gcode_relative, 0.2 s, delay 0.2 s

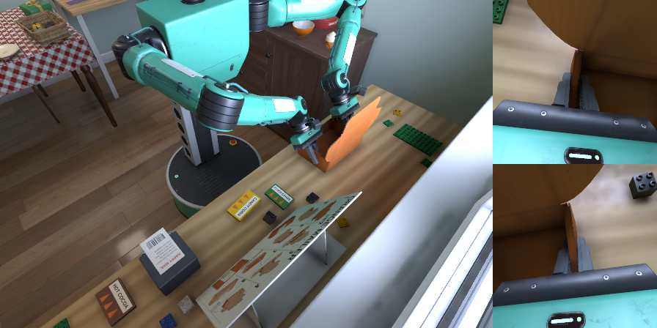R 578 115 34, 65 2 -76, 3 -100 0, 9. L 581 323 49, 65 2 -76, 1 -100 -1, 15. Base. Camera 921 -489 804, -50 40 -77, 64 77 -2

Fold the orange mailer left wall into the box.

T1 G91 G1 X0.0 Y0.0 Z0.0 A0.0 B0.0 C0.0 S0.0
T2 G91 G1 X0.0 Y0.4 Z-0.4 A0.0 B0.0 C0.0 S8.1
